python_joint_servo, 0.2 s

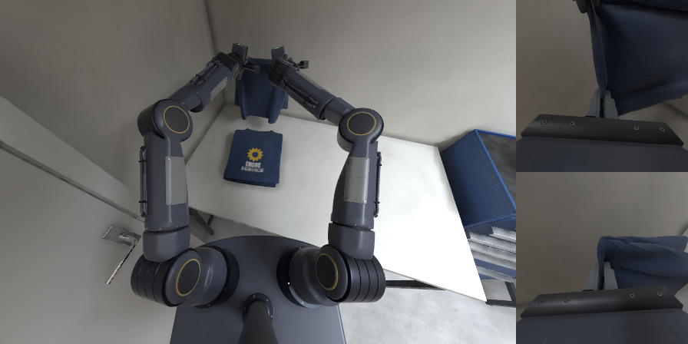R joints 1 65 51 49 -125 44 -36, 836 -90 1225, 96 -7 -28, -29 -22 -93, 7. L joints -9 61 13 40 -52 15 -79, 854 55 1226, 93 -24 -30, -23 26 -94, 6. Torso joints 588. Base. Head 0 57. Camera 45 0 1588, 54 0 -84, 0 -100 0
right.servo_j([0.019, 1.129, 0.888, 0.854, -2.176, 0.771, -0.627])
right.gripper.move(0.007)
left.servo_j([-0.163, 1.057, 0.228, 0.697, -0.907, 0.261, -1.381])
left.gripper.move(0.006)
torso.move(0.588)
base.move(0.000, 0.000, 0.000)
head.move(0.000, 0.999)

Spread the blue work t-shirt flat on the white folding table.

right.servo_j([0.059, 1.083, 0.932, 0.903, -2.033, 0.759, -0.767])
right.gripper.move(0.008)
left.servo_j([-0.077, 1.031, 0.436, 0.715, -0.844, 0.364, -1.609])
left.gripper.move(0.007)
